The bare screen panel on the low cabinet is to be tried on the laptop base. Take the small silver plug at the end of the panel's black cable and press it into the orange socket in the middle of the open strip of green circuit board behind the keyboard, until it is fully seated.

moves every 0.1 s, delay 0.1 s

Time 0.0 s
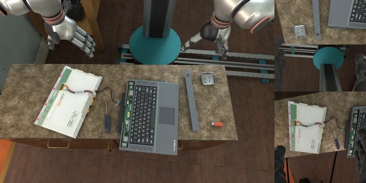C568 R438643349500600500600500490126t500425645i523574647m500574647r477574647e396598419 L561651351500600500400500510126t500576645i523426647m500426647r477426647e637591384

hold
B500498495
B500492484
B500483468
B501475454
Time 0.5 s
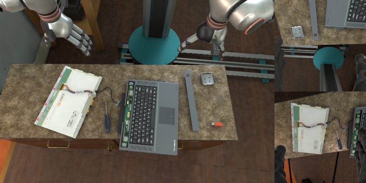C568 R433643352499600500599501487126t500425645i523574647m500574647r477574647e394598422 L555651350499600500401499513126t500576645i523426647m500426647r477426647e633591382

B502470442
B502466435
B504464432
B507465432
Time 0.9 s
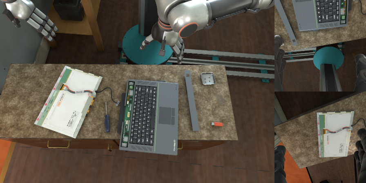C568 R395644374500600500595500469126t500425645i523574647m500574647r477574647e372598448 L515651350500600500405500531126t500576645i523426647m500426647r477426647e602591368

B508469437
B508474446
B507480458
B505487472
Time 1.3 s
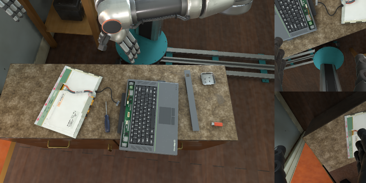C568 R360644401501600500587499451126t500425645i523574647m500574647r477574647e350599483 L473651354500600500413500549126t500576645i523426647m500426647r477426647e557591355

B503495488
hold
hold
hold
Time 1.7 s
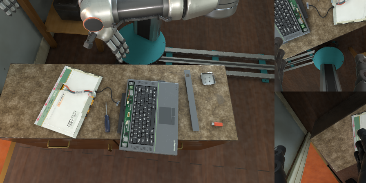C568 R358643404500600500586500450126t500425645i523574647m500574647r477574647e349599486 L470651355500600500414500550126t500576645i523426647m500426647r477426647e553591354

hold
hold
hold
hold
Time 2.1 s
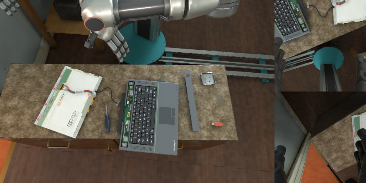C568 R358644404500600500586500450126t500425645i523574647m500574647r477574647e349598486 L469651355500600500414500550126t500576645i523426647m500426647r477426647e553591353

hold
hold
R505501497500499500500 L499501496
R513503493 L498503489499498501500
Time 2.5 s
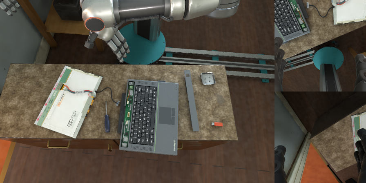C568 R358644404500600500587500450126t500425645i523574647m500574647r477574647e349598485 L469651354500600500414500550126t500576645i523426647m500426647r477426647e552591353

R525506486500497501500 L497506480499497503500
R536509480501495501500 L496509472499496503500
R544513476501495501500 L495512465498495503500
R549517473500495501500 L494514461498495504500
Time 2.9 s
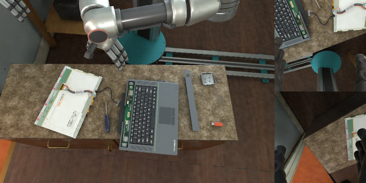C568 R370647397499600501589502454126t500425645i523574647m500574647r477574647e351598479 L468654345497600499411498546126t500576645i523426647m500426647r477426647e552593353

R551519472500495500500 L493516461498496504500
R551520473500495500500 L493518461497496504500
R550522473500495500500e522503461 L493520461497495504500
R549523473500495501500 L493521462497495504500
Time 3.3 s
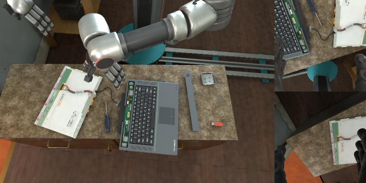C568 R393655385497600501592503461126t500425645i523574647m500574647r477574647e358600462 L464661328491600496409494540126t500576645i523426647m500426647r477426647e550599351

R548525474500495501500 L494522463497495504500e490512497
R548527474500495500500 L494523463497495504500
R547528475499495500500 L494524464496495504500
R546530475499495501500 L494525465496495504500
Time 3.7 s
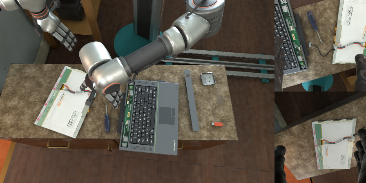C568 R414667373496600502595505469126t500425645i523574647m500574647r477574647e370603444 L461671311487599492406490533126t500576645i523426647m500426647r477426647e546606349

R546531475500495501500 L494526466497495503500
R546532475500495500500 L493528467497496503500
R544534476499495500500 L494530468496496504500
R542536477499495501500 L494530470496495504500
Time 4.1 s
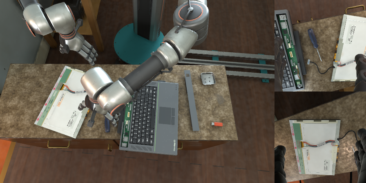C568 R435681363495600503597506476126t500425645i523574647m500574647r477574647e387610429 L459683296483598487405487528126t500576645i523426647m500426647r477426647e538615349

R541537478499495501500 L494531471496495503500
R540538478499495501500 L495533472496495503500
R535539480499495501500 L495533476496495503500
R530538483499495501500 L496531481496495503500
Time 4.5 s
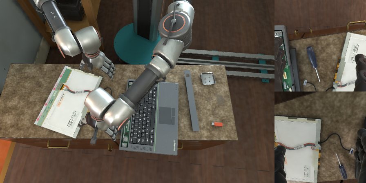C568 R454699352493600502598508484126t500425645i523574647m500574647r477574647e412625417 L456698282479596481404483520126t500576645i523426647m500426647r477426647e527629351

R522533488499496501500 L497527487496496503500
R514528492499496501500 L497521492497496503500
R506520495 L498515496497497502500
R502512498499498500500 L499510499
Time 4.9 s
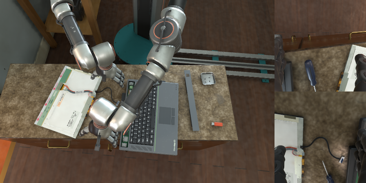C568 R462711348492600502599509489126t500425645i523574647m500574647r477574647e422632415 L456707278477595477403480516126t500576645i523426647m500426647r477426647e523636353

R500506499
L499501500
hold
hold
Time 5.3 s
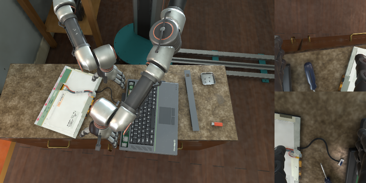C568 R462713348492600501599509490126t500425645i523574647m500574647r477574647e424634415 L455709278477594476403480516126t500576645i523426647m500426647r477426647e523637353

R500507501499500500500 L501507502500499500500
R501514502498500500500 L503514503
R502517501498500501500 L503518503
R502517500498500501500 L502518502499500501500
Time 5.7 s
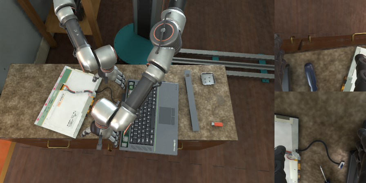C568 R462717348491600499599509490126t500425645i523574647m500574647r477574647e424636415 L456713279477594475403480515126t500576645i523426647m500426647r477426647e523638353

R502514498497500500500 L502514502500500501500
R501510497496500500500 L502510504501500500500
R500506497497500500500 L501506507503500499500
R500502496498500500500 L501502510505500499500
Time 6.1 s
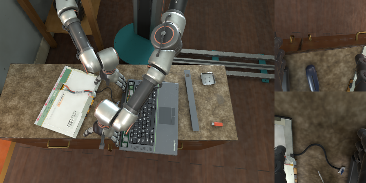C568 R463723347491599495599509490126t500425645i523574647m500574647r477574647e424639416 L457719280477594476403480515126t500576645i523426647m500426647r477426647e524642353

R501500497498501500500 L502501512507499500500
R502500500498502500500 L503501515509498500500
R503498504500503500500 L505502517511496499500
R503498506502505500500 L506502517511494499500r500497499
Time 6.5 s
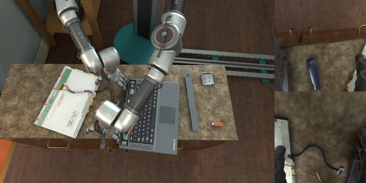C568 R464723349491599494599508491126t500425645i523574647m500574647r477575646e424639416 L458719285477596487403479513126t500576645i523428647m500427647r477429648e524643354

R504498507503507500500 L507503517510493499500r500496498
R505499508504507500500 L508504519510493498500i500497499
R505498509503505500500r500497501 L508505521511493498500i500495498m500496498r500490496
R504497510502503500500r500496502 L508505522510492499500i500493497m500494498r500488495
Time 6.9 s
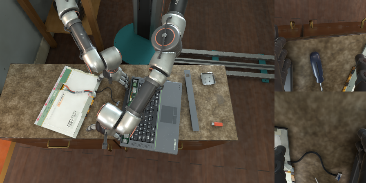C568 R466724351491600500599509487126t500425645i523574647m500574647r477577645e424639416 L460719286478597493403479514126t500576645i523431649m500430648r477434649e525642353

R503497507 L506504516507491499500i500491497r500488495
Rr500499500 Li500493497m500499500r500493497
Lr500495498
R500500500r500501500 Li500494497r500497499
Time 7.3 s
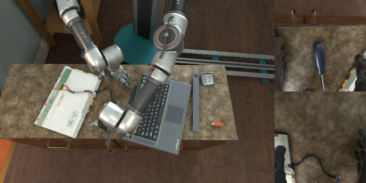C568 R467723353491600501599509485126t500424645i523574647m500574647r477573647e424639416 L461720292479598500402479506126t500576645i523427647m500425646r477422645e526643353

Rr500501500 Lm500501500r500499500
Lr500501500
Lr500501500
R501500501 Li500494497r500502501
Lr500503501
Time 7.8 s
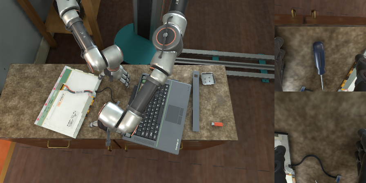C568 R467723353491600501599509485126t500424645i523574647m500574647r477574647e425639416 L462720292479598500402479506126t500576645i523427647m500426647r477422645e526643353

Lr500503502
Li500493497r500504502
Lr500505502
R502500504500501500500 L501500501500501500500
R507500512499503499500 L500500500499504501500r500506502
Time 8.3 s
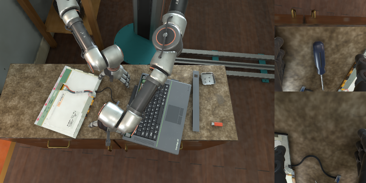C568 R467723354491600501598509485126t500424645i523574647m500574647r477574647e425639416 L461720292479598500402479506126t500576645i523427647m500426646r477424646e526643353

R513501517498505498500 L500500500498507501500i500493497
R518502518497506498500 L501500502498510500500r500501500
R522502514497506498500 L502500503499511500500i500495498r500499500
R522501506497506498500 L503500503500510500500r500498499
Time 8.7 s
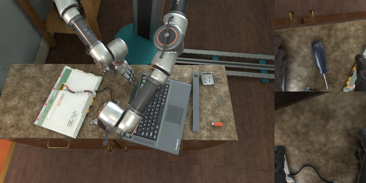C568 R475723361494600497597505476126t500424645i523574647m500574647r477574647e421637416 L462720293478598501405479521126t500576645i523423645m500426646r477428647e527643353

R518501500498504498500 L503500503501507499500i500497499
R511501496 L503500503502503499500i500498499r500499500
R504501493499500499500 L502500504i500498499
R500500491 L503501507502500499500
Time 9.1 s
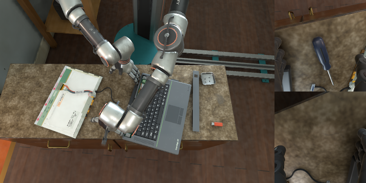C568 R480724360496600495596503472126t500424645i523574647m500574647r477574647e425638416 L463720295479598504406479527126t500576645i523424646m500426646r477426647e528643353

R498500491 L503500509i500498499
R497500491 L503500509i500499500
R495500491 L502501509r500498499
R493499492500502501500r500502499 L501502507502497500500
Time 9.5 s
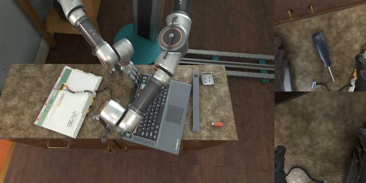C568 R480724358497600496597502476126t500424645i523574647m500574647r477572647e426639416 L463720296479598505407479529126t500576645i523423646m500426646r477428648e530642352

R491499492500503502500 L499502505502494500500i500502501r500496498
R488499492501503502500 L498502504502493499500i500503501
R485498492501502502500 L497502503502492499500
R483497492501503503500 L496502502502491499500
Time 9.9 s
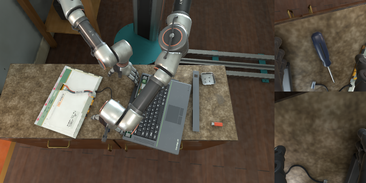C568 R478724358495600498598504481126t500424645i523574647m500574647r477579644e426639416 L463720296479598504406479528126t500576645i523425646m500426646r477426647e531642352

R483497492501503503500r500493503 L495501502502492499500r500498499
R483497492501503502500r500490505 L494501503502492499500
R485497493501504502500r500488505 L495501503502492499500
R488498493r500487505 L496501504r500501500
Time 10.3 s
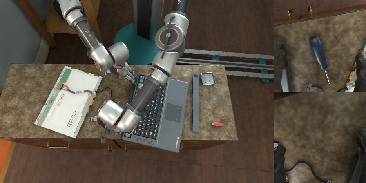C568 R473723357492600501599508487126t500424645i523574647m500574647r477580644e425639416 L461720295479598503405479523126t500576645i523426647m500426646r477423645e527643353

R491499494500506501500r500487505 L497501505502494500500r500502501
R493499494r500487505 L498501505
Rr500487505 Lr500503502
Rr500486505 Lr500504502
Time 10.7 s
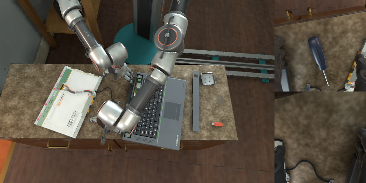C568 R472723357492600502599508487126t500424645i523574647m500574647r477577645e425639416 L460720295478598503405478523126t500576645i523426647m500426646r477423646e527643353

hold
R495499495499509501500r500486505 L499502504502492499500r500505502
R496499497499512501500r500485505 L499502502502489499500
R497500500499517501500 L499501499503484499500r500505502
R499500503499522501500r500485505 L500501497503479500500r500505502
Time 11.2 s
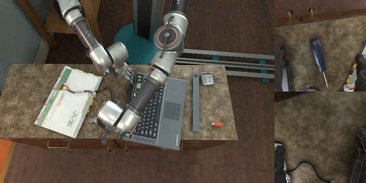C568 R473723358492600503597508479126t500424645i523574647m500574647r477575646e425639416 L461720293479598501403479514126t500576645i523426647m500426646r477426647e526643353

R500500503499524501500 L500502496502477500500
R499500503499525501500 L500502496502476499500
R498500502499525502500i500505498 L500502497502476500500i500494498r500504501
R498500501499525502500i500508497m500502499 L500502498502476500500i500491496
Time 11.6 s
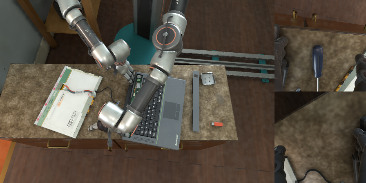C568 R475722362493600504590508458126t500424645i523567649m500572647r477572647e424638416 L461720289479598496403479493126t500576645i523434650m500427647r477427647e525643353

R498501500499523501500i500511496 L500502499503478500500i500488495
R497501498499520501500i500515495m500503499r500492503 L499503500503481500500i500485494
R496501496500515501500i500517494m500502500r500496502 L499503502502486500500i500481493r500496499
R496501495i500519492m500501500r500501500 Li500480492r500495498
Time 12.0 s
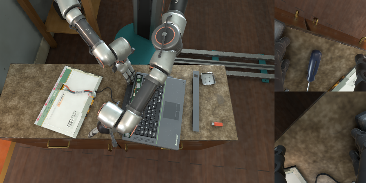C568 R476722365494600505579508440126t500424645i523564650m500575646r477564650e423638416 L461720286480598491406478472126t500576645i523437650m500426647r477432648e525643353

Ri500521491m500499500r500504499 L500503504i500478491r500493498
R496501494499507502500i500522490r500506498 Li500477490r500492497
Ri500523490r500508497 Li500476489r500491497
Ri500524489r500510496 Li500476488r500490496
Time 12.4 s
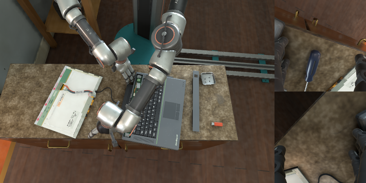C568 R476722365494600506578509438126t500424645i523566649m500574647r477563650e423638416 L461720286480597490407478471126t500576645i523433650m500426647r477432649e525643353

Ri500525489r500512496 Li500475487r500488495
R501500495499506500500i500525488r500514495e506489497 L503503504502493500500i500475487r500487495
R502500496499509500500i500523488r500515494e513472494 L503503503502490500500i500478488r500486494
R502499494500512500500r500516494e520466494 L504503502503489500500r500485494
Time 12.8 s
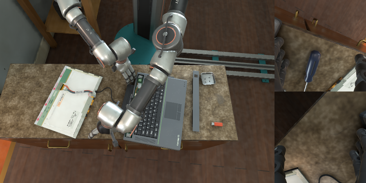C568 R477723366494600506576509436126t500424645i523574647m500574646r477567649e425633415 L462720286480597489408477467126t500575645i523426647m500426647r477431648e526642353

R500499492500512500500r500516493e521470496 L505503502503489500500i500480489r500485494
R499499491499511500500r500518493e516481497 L504503502503490499500r500482493
Ri500511494r500519492e506493499 L502502504i500490494r500479491
Ri500506496r500522491 Li500494497r500475489
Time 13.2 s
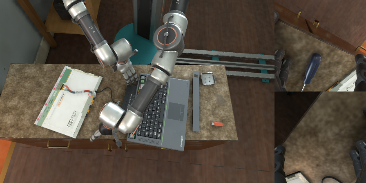C568 R478723366494600508570510430126t500424645i523586641m500574646r477565650e431624414 L463720285481597489412478459126t500576645i523414640m500426647r477437651e526643353

Ri500503498r500524489 Li500497499r500472487
Ri500499500r500526488 L500502505502497500500i500500501r500470486
Ri500497502r500528487 Li500504502r500468484
Ri500495503r500530486 Li500507503r500467483
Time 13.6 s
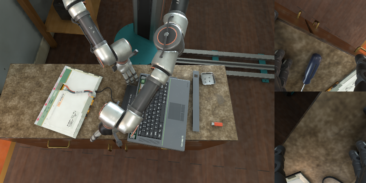C568 R478723366495600508570509429126t500424645i523586641m500574646r477564650e431624414 L463720285480597488412477459126t500576645i523413640m500426647r477437650e527642353

R495499492498501501500i500491505r500531485 L499502507503500499500i500509505r500465482
R492498491497496501500i500490504r500533483e496503499 L496502509503505499500i500509504r500465481
R489498489497492501500i500492503r500533482e492507500 L494501512503510500500i500507504r500464481
R488498488498489501500i500495502r500534481e490510502 L493501514502513500500i500505502r500464480
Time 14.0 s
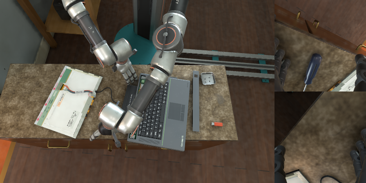C568 R477723365494600507575509435126t500424645i523577645m500574646r477567649e430625414 L462720285480597489409477466126t500576645i523422645m500426647r477432648e526643353

R486498486498487501500r500533481e490510502 L494502515502514499500r500465479
R487497484497487500500r500531482e490508502 L495502516503513498500r500467479
R487497484497488500500e491509502 L495501517503513499500
R487497484497488500500r500524485e493509501 L495501517503513499500r500474483
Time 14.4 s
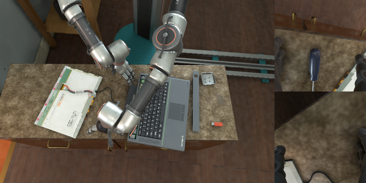C568 R473723363492600506590509458126t500424645i523574646m500574646r477579644e426629414 L460720288478597493403478493126t500576645i523426646m500426647r477420643e526643353

R489497483497489500500r500520487e496507501 L497502516504511498500r500479486
R491497484498490500500r500515490 L498501514504509498500r500483489
R494498490498494500500r500510494 L499500509502506499500r500488492
R499497500r500505497 L499498500499500500500r500494495
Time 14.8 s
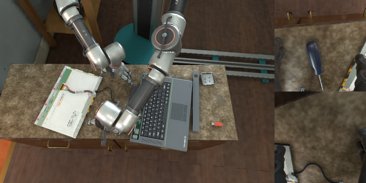C568 R469723358491600504598509481126t500424645i523574647m500574646r477591638e424633415 L458720293478598500404478516126t500576645i523426646m500426647r477405635e525643354

R501493507r500499500 L500493493497496500500r500499499
R503488509r500495502 L499487491497497500500r500504503
R501480507r500486508 L498480493499498499500r500519512
R498471504r500485508 L497472496501499499500r500523513
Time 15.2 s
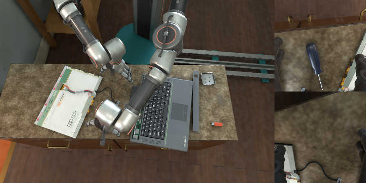C568 R469717361491600502597509479126t500424645i523574647m500574646r477588639e421627415 L458715290478597496404479515126t500576645i523426646m500426647r477406636e525640353

R497474502r500487507 L497474499r500520511
R499487501r500491504 L499486500501500500500
hold
Lr500502501
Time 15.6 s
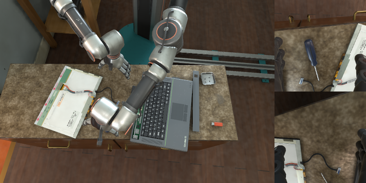C568 R469710362491600502597509479126t500424645i523574647m500574646r477575646e419622415 L457708290478598498403479515126t500576645i523426646m500426647r477425646e525637352

hold
hold
hold
R499501500
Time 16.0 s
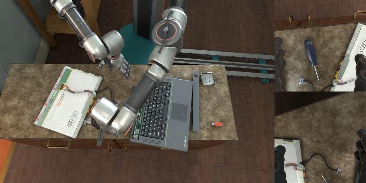C568 R469711362491600502597509479126t500424645i523574647m500574646r477574646e419623415 L457708290478598498403479515126t500576645i523426646m500426647r477426647e525637352

hold
L500500501
hold
hold
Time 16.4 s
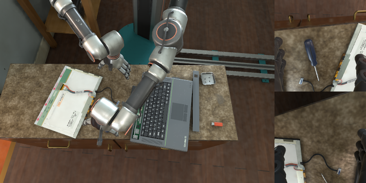C568 R468711362491600502597509479126t500424645i523574647m500574646r477574646e418623415 L457708290478598498403479515126t500576645i523426646m500426647r477426647e525637352

hold
Li500495498r500496498
Li500487494r500486493
Li500481490r500482491
Lr500481489
Li500485490r500487491
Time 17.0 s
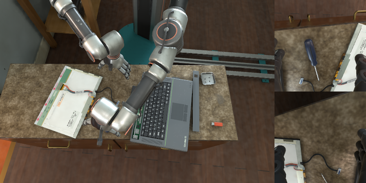C568 R468711362491600502597509479126t500424645i523574647m500574646r477574646e418623415 L457708290478598498403479515126t500576645i523412640m500426647r477411640e525637352

Li500488491r500491493
Lr500492493
hold
L500500500500499500500t500497500i500498498m500503500
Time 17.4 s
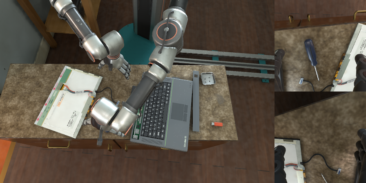C568 R468711362491600502597509479126t500424645i523574647m500574646r477574646e418623415 L457708290478598498403479515126t500576645i523399631m500426647r477401632e525637352

L503498501500495499500t500491500m500509500
L507496502500490497500t500488500m500512500
L514494504500482496500t500489500m500511500
L522493505501475494500t500491500m500511500e523480494
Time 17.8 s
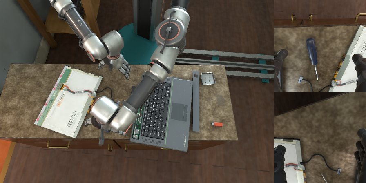C568 R468711362491600502597509479126t500424645i523574647m500574646r477574646e418623415 L459707290480598496402481507116t500568645i523399631m500434647r477397629e527635351

L528493505502473493500t500493500m500511500
L531494505503472493500t500494500m500511500
L533496505503472494500t500494500m500511500
L534497505504472494500t500493499m500511500
